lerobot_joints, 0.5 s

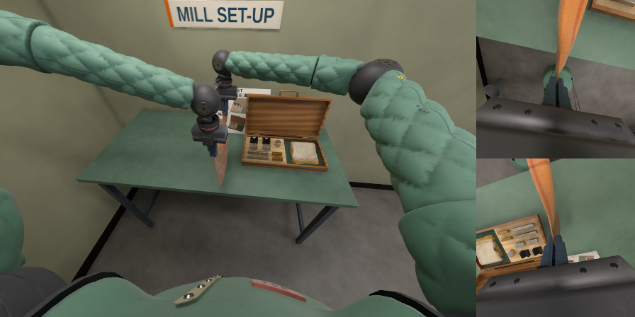R joints 93 15 -94 83 100 -90 -108, 812 104 1171, -14 1 -99, 8 100 0, 2. L joints 117 42 -121 132 97 -68 80, 559 122 1156, 0 0 -100, -7 -100 0, 3. Torso joints 827. Base. Head 3 47. Camera 147 7 1585, 67 4 -74, 5 -100 0
{"right_j1.pos": 93.4, "right_j2.pos": 15.1, "right_j3.pos": -93.8, "right_j4.pos": 82.9, "right_j5.pos": 100.5, "right_j6.pos": -89.6, "right_j7.pos": -107.9, "right_grip.pos": 2, "left_j1.pos": 116.8, "left_j2.pos": 41.6, "left_j3.pos": -120.6, "left_j4.pos": 132.2, "left_j5.pos": 96.9, "left_j6.pos": -68.2, "left_j7.pos": 79.7, "left_grip.pos": 2, "t1.pos": 827.1, "forward.pos": 0.0, "left.pos": 0.0, "turn_left.pos": 0.0, "pan.pos": 3.1, "tilt.pos": 47.0}

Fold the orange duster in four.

{"right_j1.pos": 93.4, "right_j2.pos": 15.1, "right_j3.pos": -93.7, "right_j4.pos": 82.8, "right_j5.pos": 100.4, "right_j6.pos": -89.8, "right_j7.pos": -109.2, "right_grip.pos": 4, "left_j1.pos": 116.5, "left_j2.pos": 41.2, "left_j3.pos": -120.8, "left_j4.pos": 132.5, "left_j5.pos": 95.9, "left_j6.pos": -67.8, "left_j7.pos": 81.5, "left_grip.pos": 1, "t1.pos": 827.1, "forward.pos": 0.0, "left.pos": 0.0, "turn_left.pos": 0.0, "pan.pos": 3.2, "tilt.pos": 46.9}
